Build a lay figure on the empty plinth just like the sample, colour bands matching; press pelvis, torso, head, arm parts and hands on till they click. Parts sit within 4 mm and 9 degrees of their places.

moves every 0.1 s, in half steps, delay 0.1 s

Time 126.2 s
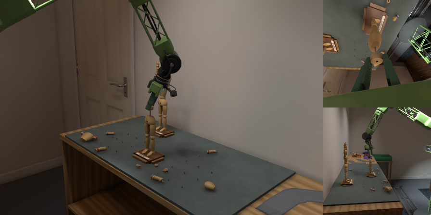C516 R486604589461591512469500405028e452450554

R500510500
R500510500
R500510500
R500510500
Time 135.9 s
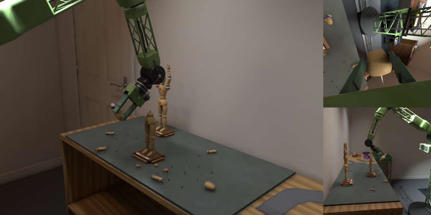C516 R454606573440570461461432438059e456457563

R528486513517472522500
R541480518524462532500
R553476522528452541500
R561476526533448548500
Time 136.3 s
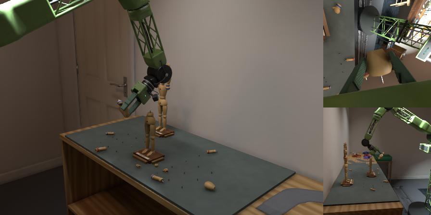C516 R462601576437563456495440421059e459463563

R566476530535446551500
R568478529536448553500
R567480527534452554500
R564486527533456552500
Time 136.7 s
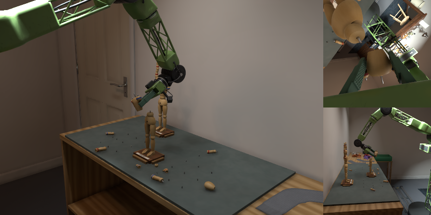C516 R477596583433551446546471416059e464476566

R553494522528464544500
R540500516521474534500
R523504509512484521500
R512506504505492511500
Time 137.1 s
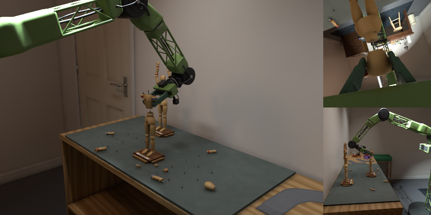C516 R486596586433543440566498425059e467488568

R506504501
hold
hold
hold
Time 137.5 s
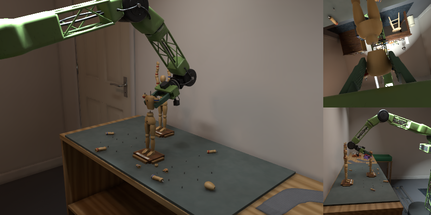C516 R487596586433542439567500426059e468490569

hold
R498504501
R497508499
R499512498
R502512499
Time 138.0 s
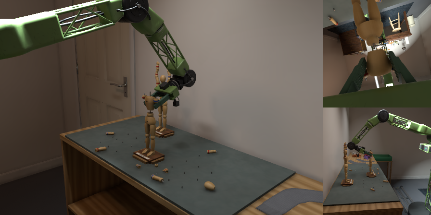C516 R486598586433542439567500426059e468491569

R500510500
R500510500
R500512500
R501512502
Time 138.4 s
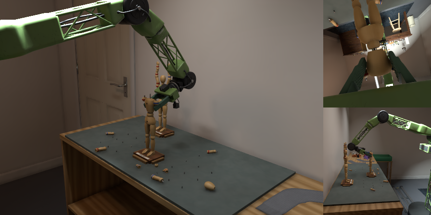C516 R486600586433542439567500426059e468493569

R500510500
R500510500
R500510500
hold
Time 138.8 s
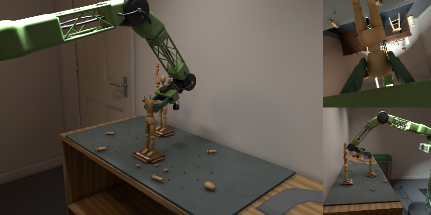C516 R487602587433542439567500426056e469494569

R499504498501500502490
R500502500501500502490
R500502500500500500490
hold
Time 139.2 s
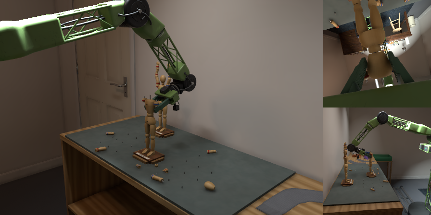C516 R486602587432542439567501426055e469495569

hold
R500502500500500500513
hold
hold
hold
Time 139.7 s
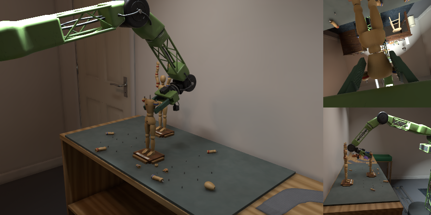C516 R486603587432541439567501426068e469495569

hold
R504498502
R510494508
R517488515
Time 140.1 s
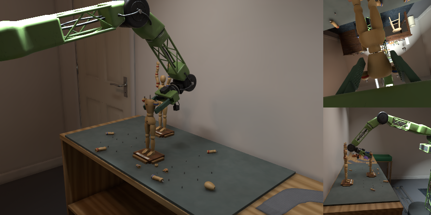C516 R487602587432542439567501426068e469496569

R523480520500500500460
R518468516500500500460
R507458507500500500460
R495452496500500500461
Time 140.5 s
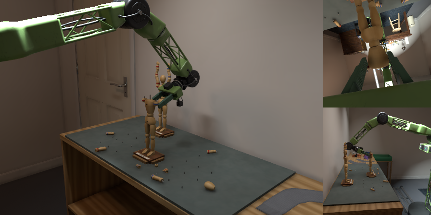C516 R491595590432542439567501426040e469494569

R487450487
R482458484
R477472480
R478488481
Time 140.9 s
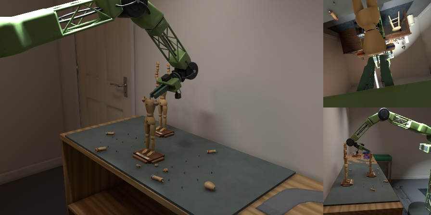C516 R487587587432542439567501426015e466483567

R485496486
R493498493
hold
hold
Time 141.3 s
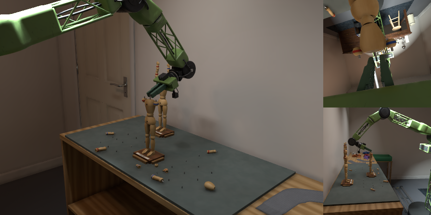C516 R485586585432542439567501426015e466481567

R500502500
R500504500
R500508500
R500510500
R500512500
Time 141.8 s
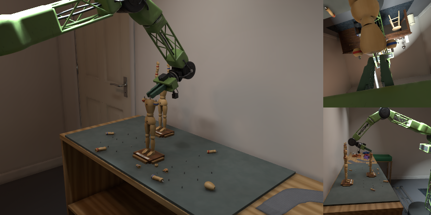C516 R485588585432542439567501426015e466482567

R500510500
R500510500
R500512500
hold
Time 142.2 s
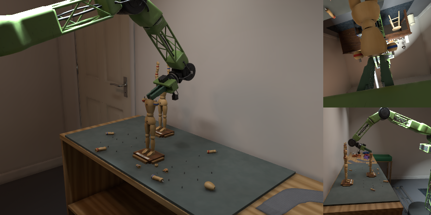C516 R485589585432541439567501426015e466483567

R500500500
hold
hold
hold
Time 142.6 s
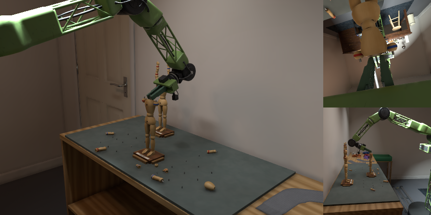C516 R485589585432541439567500426015e466483567

R500502500
hold
R501500502
R505494504
R512490511
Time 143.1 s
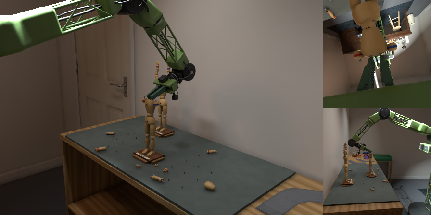C516 R485588586432542439567501426015e466483567

R528490520503502498500
R541502525504502495500
R552526520505504494500
R553558510507508493500
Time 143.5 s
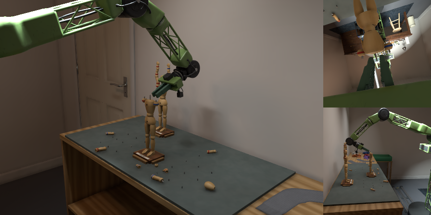C516 R493589590433545442566501425015e469489567

R546590493513518491500
R530610477518530488520
R516618470524544481500
R506616469525556476500
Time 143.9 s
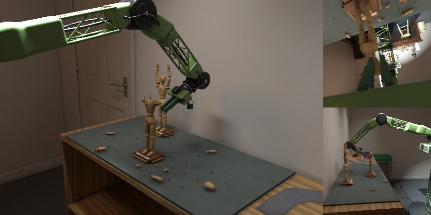C516 R501611587427558463549505413023e479497558

R500604471520566472500
R499596470514570471500
R494592466506572469500
R492588460499574470500
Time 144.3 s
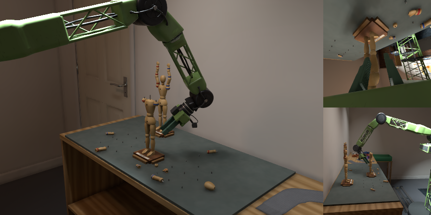C516 R500633580433574505503509400035e487491543

R485580450490572468500
R479574444484568470500
R477560445480556475500
R479546451480542482500
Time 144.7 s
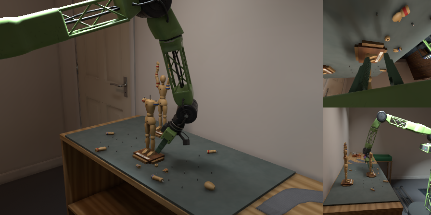C516 R496649569457587524456503410035e490485535

R485532467487526487500
R489518481492514491500
R496508493
hold
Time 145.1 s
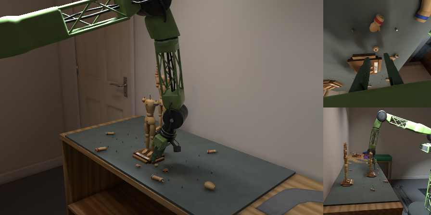C516 R494654564466591523445501417035e489484535

hold
hold
R498510501
R498522501500500500489
R500534500
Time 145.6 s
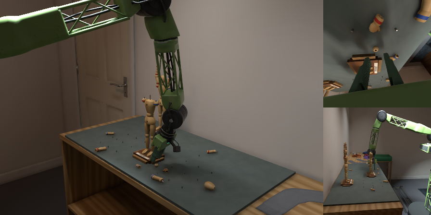C516 R494655564466591523445500416035e490486536

R500538500
R500528500
R500516500500500500476
hold
